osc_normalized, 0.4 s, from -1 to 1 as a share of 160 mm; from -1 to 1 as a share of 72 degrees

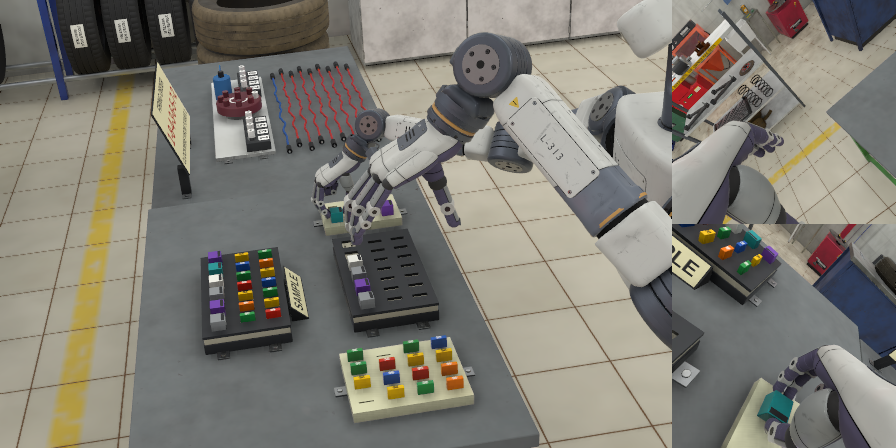R 602 -607 898, 0 0 -100, 99 11 0, 26, tips 15 25 124, 24 66 125, 6 66 126, -10 40 66, -22 39 60. L 501 304 1366, 0 0 -100, -100 0 0, 96, tips 15 12 123, 21 -106 124, 4 -106 125, -13 -107 122, -28 -104 102. Base. Camera 563 1287 1922, 2 -87 -49, -100 3 -8

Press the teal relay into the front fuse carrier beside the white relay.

[0.000, 0.000, 0.000, 0.000, 0.000, 0.000, 0.81, 0.006, 0.084, -0.020, -0.005, -0.035, -0.007, -0.006, -0.034, -0.016, 0.000, -0.005, -0.014, 0.002, -0.001, -0.016, 0.000, 0.000, 0.000, 0.000, 0.000, 0.000, -1.00, 0.000, 0.000, 0.000, 0.000, 0.000, 0.000, 0.000, 0.000, 0.000, 0.000, 0.000, 0.000, 0.000, 0.000, 0.000, 0.000, 0.000, 0.000]
